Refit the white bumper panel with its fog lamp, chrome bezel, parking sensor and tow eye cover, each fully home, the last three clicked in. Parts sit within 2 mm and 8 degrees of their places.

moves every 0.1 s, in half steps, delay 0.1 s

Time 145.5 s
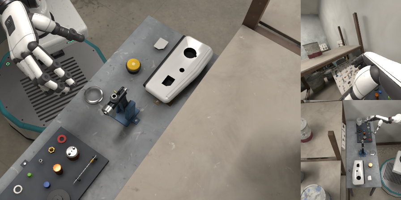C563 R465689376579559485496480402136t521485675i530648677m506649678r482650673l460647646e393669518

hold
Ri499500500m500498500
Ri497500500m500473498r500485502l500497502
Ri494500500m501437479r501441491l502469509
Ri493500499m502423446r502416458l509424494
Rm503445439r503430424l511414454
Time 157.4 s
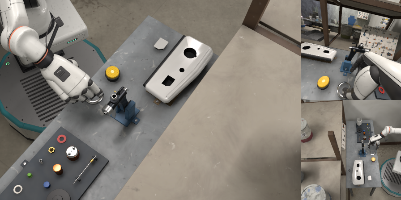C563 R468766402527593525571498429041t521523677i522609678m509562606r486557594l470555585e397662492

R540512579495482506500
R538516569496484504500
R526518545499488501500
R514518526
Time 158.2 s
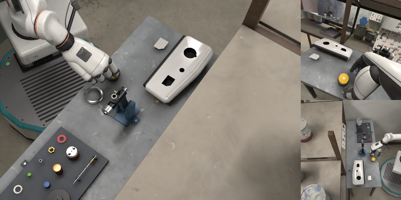C563 R477772420520595524580499440041t522523677i522609678m509562606r486557594l470555585e391664500

R499498499500500500500
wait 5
R499500499
hold
hold
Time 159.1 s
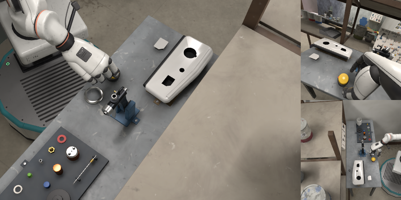C563 R477772420520595524580498440041t522523677i522609678m509562606r486557594l470555585e391664500

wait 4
R512514505
R526530510
R526538513
R519536512
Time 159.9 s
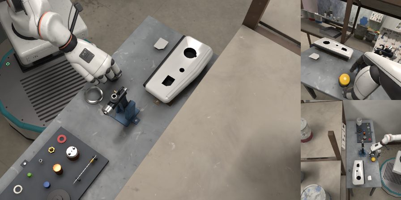C563 R480775421519595524580499440041t521523677i522609678m509562606r486557594l470555585e392663497

R510528509
R505520507
R500510503
hold
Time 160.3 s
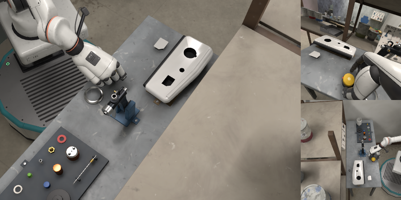C563 R483782423519595524580499440041t522523677i522609678m509562606r486557594l470555585e394663492

hold
hold
hold
Rt500506500i500495500
hold
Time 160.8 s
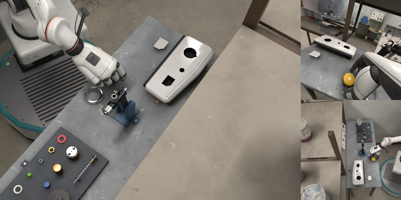C563 R483782423520595524580499440041t522523677i522609678m509562606r486557594l470555585e394663492

Rt500506500i500495500
Rt500505500i500495500
Rt500504500i500495500
Rt500504500i499495500
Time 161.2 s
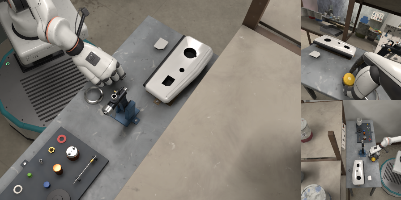C563 R483782423520595524580499440031t521531677i522603678m509562606r486557594l470555585e394663492

Rt500500499i499499500
Rt500505499i500494499m500500498r500500498l500500499
Rt500506499m500500496r500500496l500501497
Ri501493499m500500495r500500496l501500496
Rt500506500m500500496r500501496l501501496
Rt500506499i500493499m500500497r500501497l500501497
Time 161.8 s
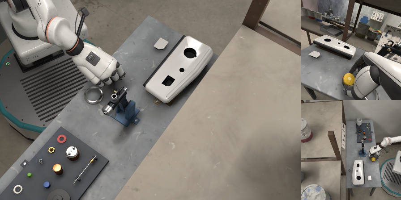C563 R483782423520595524580498440027t521533676i522601678m509562602r486557591l470556582e394663492

Rm500500498r500501497
R500488500m500500498
R501470499
R506446497500504500500t500507499i501493499m500500498l501500499
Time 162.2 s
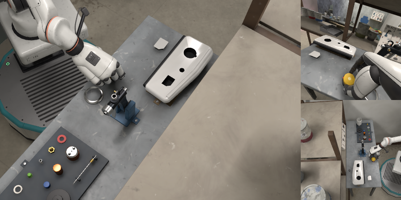C563 R483781423520595524580499440027t521533676i521600678m509562599r486558587l469557579e394663493

R511424497500508500500t500509499i501491498r500501498l501500498
R515416495500514500500t500510498i501490498m500501497r499501497
R519420493500516500500t501511498i501488498l500501498
R524430492500518500500t501513498m500501497r499501497l500501498
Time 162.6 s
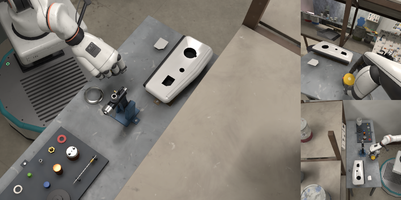C563 R485767422522595522576498435026t521533677i521599678m509562596r486558585l470557577e388664501

R525436490500518500500i502487497m500500497l500501498
R526442492500518500500t502515497i502485496r500501497l501501498
R526446492500520500500t502516497i502484496m500500497r500502498l500501498
R529450491500520500500
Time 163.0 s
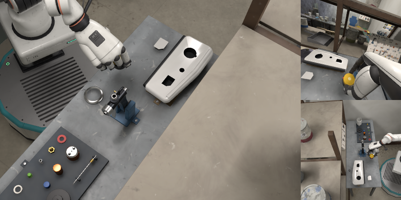C563 R491752420525595519566498425026t521533677i522599678m509563592r485559582l469558575e383665503

R531452490500520500500i502484497m500501498r500501498l500500498
R533456490499522501500
R535458491499522501500
R536462492500524500500
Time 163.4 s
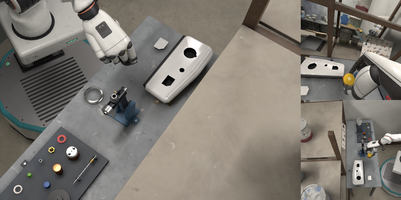C563 R498742418527595515553499415026t521534677i521599678m509564590r486560580l469559573e382665500

R538468494500524500500
R541472499499526499500
R544478502499528499500
R550486507500530500500
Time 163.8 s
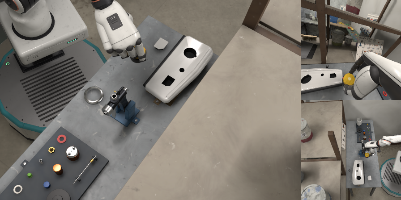C563 R507735417529595510536499407026t521534677i521599678m509564590r486560580l469559572e385664494

R553496513500534500500
R558504520499536499500
R558512525499536499500
R557520530499536501500
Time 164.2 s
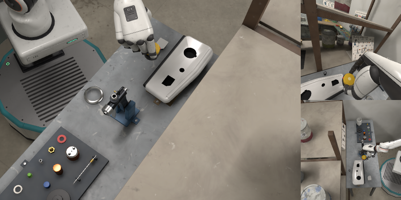C563 R518733419531595502511499401026t521534677i521599678m509564590r486560580l469559572e395662487

R556528534500538500500
R554534538500538500500
R550540540500536500500
R549544541500536500500
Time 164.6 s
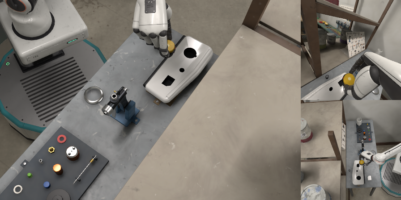C563 R531739426530595493482498402026t521534677i521599678m509564590r486560580l469559572e413663483

R548548543500536500500
R545554543501536499500
R540560542501536499500
R536564538501532501500
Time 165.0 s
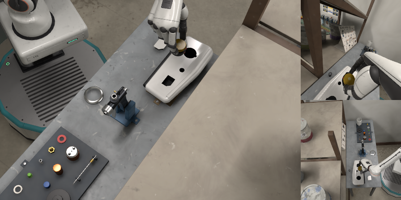C563 R542750435527595484455498411026t521534677i521599678m509564590r486560580l469559572e435670483

R527564530501524501500
R514552518501516499500
R505532507
R499512501
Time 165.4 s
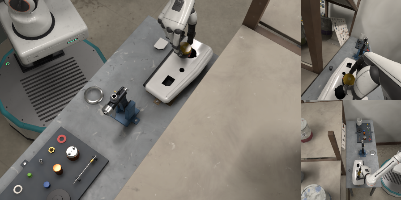C563 R548764441523595479438497422026t521534677i521599678m509564590r486560580l469559572e451679485

hold
hold
hold
hold
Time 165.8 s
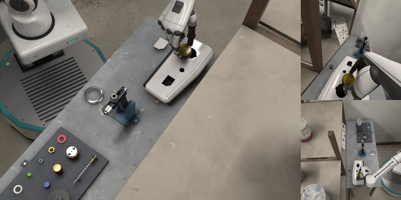C563 R549765441523595479438498422026t521534677i521599678m509564590r486560580l469559572e451679485

hold
hold
R497496500
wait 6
R512500508500502500500
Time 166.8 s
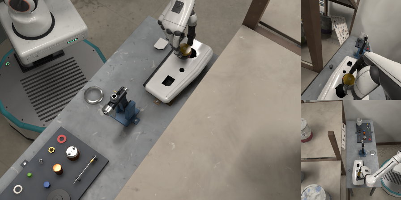C563 R548765441523595480438498422026t521534677i521599678m509564590r486560580l469559572e451679485

R525504517
R532508521500502500500
R526508518
R515512511
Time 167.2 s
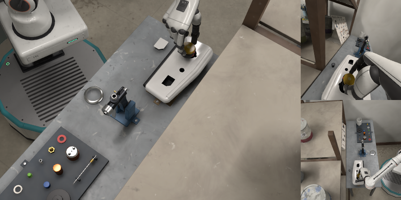C563 R553766444523595479436498423026t521534677i521599678m509564590r486560580l469559572e456683486

R503516503
R497518500
R497516500
R497516500
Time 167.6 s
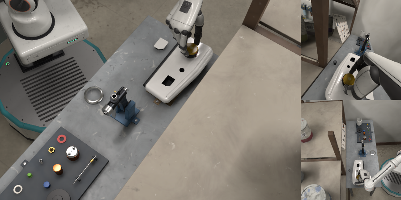C563 R556770445523595479436498423027t521533677i521599678m509564590r486560580l469559572e459685486

R497516500500502500500
R499508499
hold
R497498500
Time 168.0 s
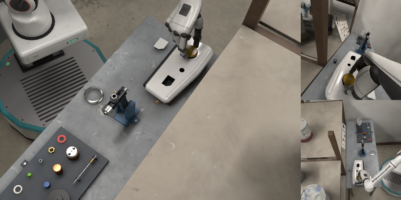C563 R556774445522595479436498423026t521534677i521599678m509564590r486560580l469559572e460686486

hold
hold
Rt501512498i502488498m500500499
Rt500504499i500496499m500500499
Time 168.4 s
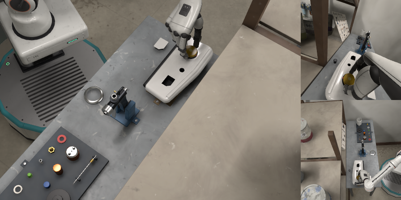C563 R556774445523595479436498423027t521534677i521599678m509564590r486560580l469559572e460686486

Rt500499500i500501500m500500501
Rt500499500i500501500m500500501
Rt500498500i500502500
Rt500497500i500502500
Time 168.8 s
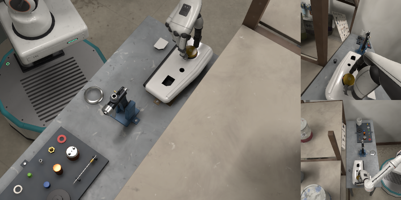C563 R556774445523595479436498423029t521532677i521601678m509564590r486560580l469559572e460686486

Rt500494500i500505500m500499502r500499502l500499502
Rt500490500i500510500m500499507r500498506
Rt500486500i500514500m500500508r500498505l501498507
Rt501487500i500513500m500500509r500498510l501499505
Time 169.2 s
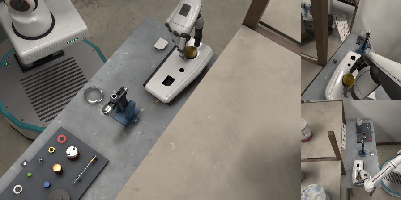C563 R556774445522595479436498423040t521524677i521609679m509563595r486559584l468558574e460686486

Rt501489500m500499508r500499507l502497505
Rt500494500m500499506r500499506l501498504
Rt500499500r500500503l501498504
Rt500502500m500500502
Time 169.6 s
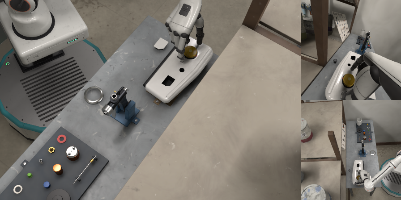C563 R556774445522595479436498423058t521512677i521619679m509562604r486557592l470555581e460686486

Rl500501502
hold
R496494499l500501501
R487472496500498500500
R474450490501498501500
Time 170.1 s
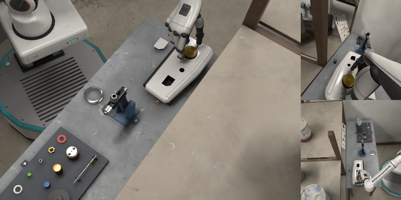C563 R555773445522595479436498423056t521514677i521619679m509562606r486557593l470555584e459686486

R442454478504496504500
R413474465506494505500
R400490459506492508500
R400498459505492510500
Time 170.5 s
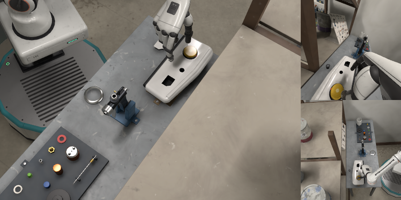C563 R541765440521596483440499420056t521514677i521619679m509562606r486557593l470555584e448677484

R400502459505492510500
R400504458505492510500
R401508457505492510500
R401510457505492510500
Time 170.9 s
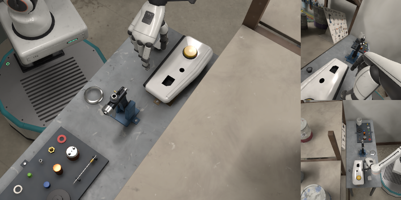C563 R519767431516598489446499416056t521514677i521619679m509562606r486557593l470555584e430668482

R400510456505492510500
R401510457503490511500
R401512457502490510500
R401512457502490507500
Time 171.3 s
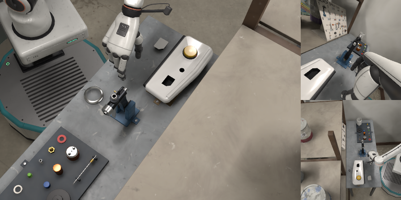C563 R497770422511599494453499412056t521514677i521619679m509562606r486557593l470555584e413663482

R401514457502490507500
R403514458500492508500
R410514459500492508500
R420516463500492506500
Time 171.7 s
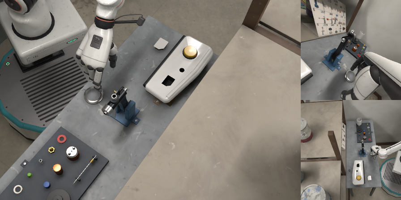C563 R476773413507600497460500408056t521514677i521619679m509562606r486557593l470555584e399662485

R443516473
R468514485497498503500
R485508492
hold
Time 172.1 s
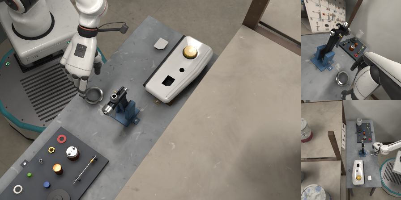C563 R465777408505600498464500407056t521514677i521619679m509562606r486557593l470555584e393662489

hold
R500500500
hold
hold
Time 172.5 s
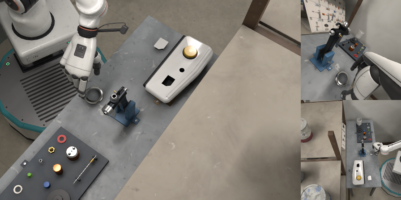C563 R465777408504600497464499407056t521514677i521619679m509562606r486557593l470555584e393662489

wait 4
R500500500
hold
hold
hold
R505518488
